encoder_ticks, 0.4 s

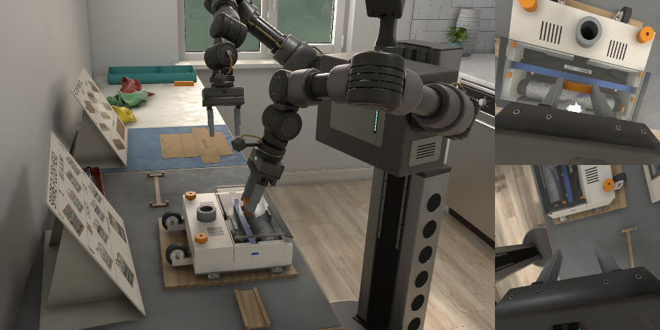R joints 137 36 -124 125 -45 22 -68, 458 -169 186, 11 32 -94, 94 -33 0, 60. L joints 111 17 -106 113 -68 -5 -13, 530 83 93, 33 -12 -94, -33 -94 0, 49. Torso joints 650. Base. Camera 1120 1040 616, -49 -80 -36, -86 51 2
3606,2460,639,3469,1534,2298,1272,60,3316,2242,844,3339,1269,1996,1899,49,650,0,0,2048

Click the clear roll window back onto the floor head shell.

3606,2460,639,3469,1535,2298,1272,60,3294,2240,834,3338,1277,1971,1896,39,650,0,0,2048
